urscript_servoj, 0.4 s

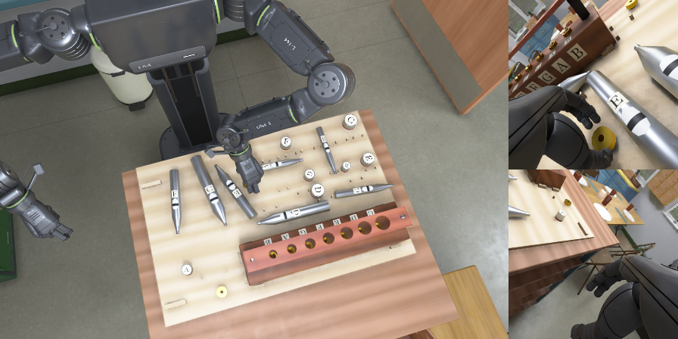R joints 69 94 -86 117 85 -38 -2, 430 -380 154, 0 0 -100, 91 42 0, 43, tips 13 11 105, 20 67 106, 5 67 105, -9 33 55, -18 33 50. L joints 87 31 -131 124 28 -79 130, 414 121 36, 0 0 -100, -97 -26 0, 33, tips 13 -18 104, 20 -64 105, 6 -64 105, -8 -34 55, -18 -33 49. Torso joints 872. Base. Camera 753 55 1133, -32 8 -94, 27 96 -1
servoj([1.2089, 1.6432, -1.4935, 2.0456, 1.4763, -0.6644, -0.0266]) # right
rq_move(119) # right
set_thumb([0.013, 0.011, 0.105]) # right
set_index([0.020, 0.067, 0.106]) # right
set_middle([0.005, 0.067, 0.105]) # right
set_ring([-0.009, 0.033, 0.055]) # right
set_little([-0.018, 0.033, 0.050]) # right
servoj([1.5241, 0.5400, -2.2792, 2.1686, 0.4947, -1.3802, 2.2693]) # left
rq_move(149) # left
set_thumb([0.013, -0.018, 0.104]) # left
set_index([0.020, -0.064, 0.105]) # left
set_middle([0.006, -0.064, 0.105]) # left
set_ring([-0.008, -0.034, 0.055]) # left
set_little([-0.018, -0.033, 0.049]) # left
set_torso([0.872])
set_base([0.000, 0.000, 0.0000])

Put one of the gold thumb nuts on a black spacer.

servoj([1.2068, 1.6420, -1.4959, 2.0444, 1.4741, -0.6604, -0.0261]) # right
set_little([-0.017, 0.033, 0.050]) # right
servoj([1.5029, 0.5308, -2.2917, 2.1466, 0.4709, -1.3695, 2.2817]) # left
rq_move(118) # left
set_thumb([0.012, -0.011, 0.104]) # left
set_index([0.020, -0.068, 0.105]) # left
set_middle([0.006, -0.067, 0.105]) # left
set_little([-0.018, -0.033, 0.050]) # left
set_torso([0.873])
